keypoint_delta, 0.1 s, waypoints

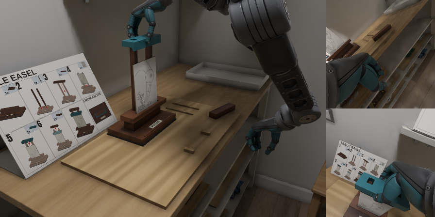R -75 183 949, -13 97 -23, -86 1 51, 42, tips 14 18 124, 20 75 125, 4 75 125, -12 75 122. L 336 516 806, -1 100 0, 60 1 -80, 20, tips 15 -29 124, 21 -64 125, 4 -65 125, -13 -64 121. Base. Camera 531, 0 42 91, 100 -1 0

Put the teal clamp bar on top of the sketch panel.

R501505499485501509511499494t501538487i500477494m500487497r500494499 L498500501506500495500500502t500500500i500499501m500500500r501500500 B500500500
